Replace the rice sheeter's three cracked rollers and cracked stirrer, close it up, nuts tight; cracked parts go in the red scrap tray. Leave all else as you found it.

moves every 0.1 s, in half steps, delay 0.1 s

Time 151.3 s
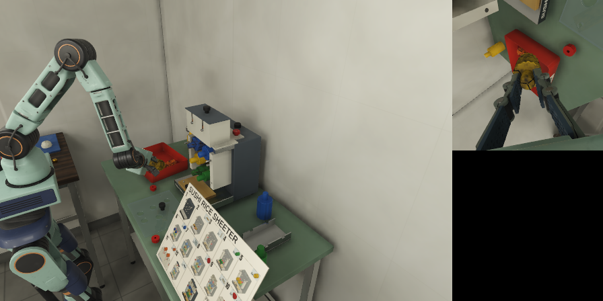C529 R418665526503562579470576442023e382540481

R476488572474482505500
R476488575471484504500
R475490578468484501500
R473490582469486498500e444490566
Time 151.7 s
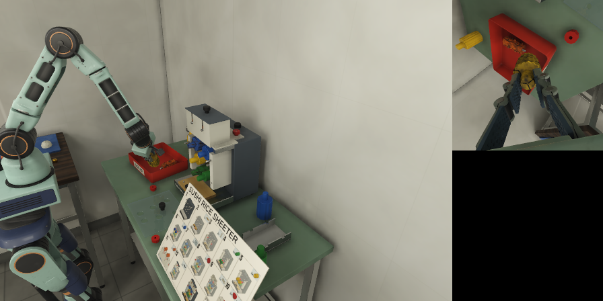C529 R413663541491578562477559423023e370534493

R473494582470488497500
R472494580469488495500
R471494579467488492500
R470496577466490491500
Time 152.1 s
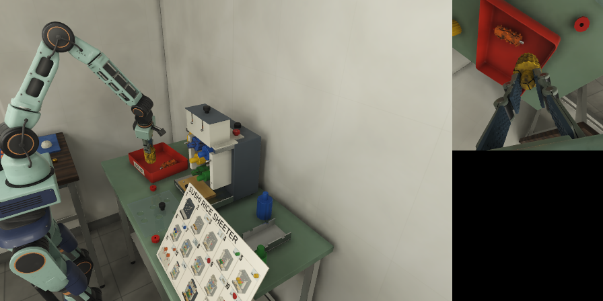C529 R407661559488591540488538409023e358535507

R471500571467490489500
R471500566469488488500
R473506557471488487500e444540579
R475514551472490486500e439548580
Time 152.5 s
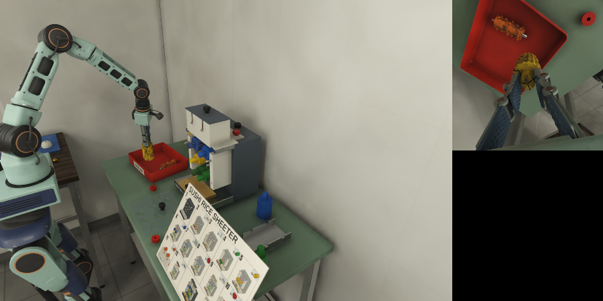C529 R401661574494599515498515401023e347541524

R482534536480492490500e451554571
R488554521490494493500e464556562
R496566508495498496500e488546544
R498566501499500498500
